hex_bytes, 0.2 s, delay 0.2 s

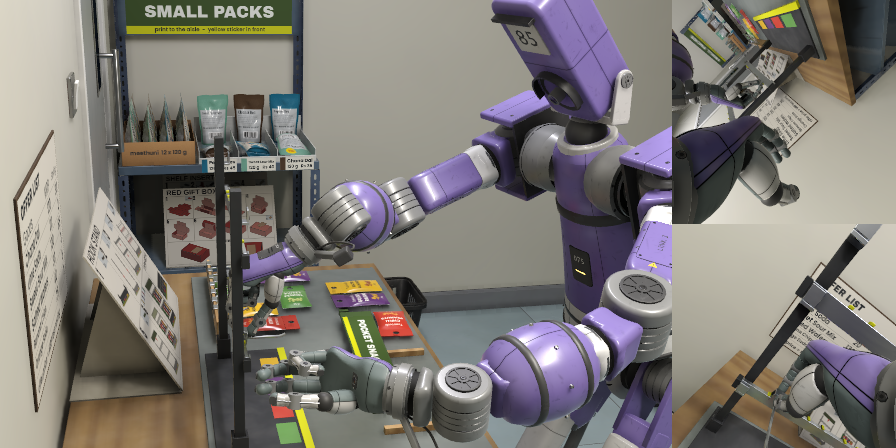R -126 548 1169, -23 97 -3, -96 -23 -17, 0, tips 15 37 124, 16 58 125, 7 45 63, -10 43 56. L -65 505 900, -93 -11 -35, 36 -11 -93, 40, tips 15 -19 125, 24 -74 125, 7 -74 125, -10 -40 66. Base. Camera 757, 1 31 95, 100 -2 0

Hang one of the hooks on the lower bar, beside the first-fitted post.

7FD7FC83D893802801FF0800800800800800800800800800800800800800800800800800800947800800800800800800800800800800800800800800800
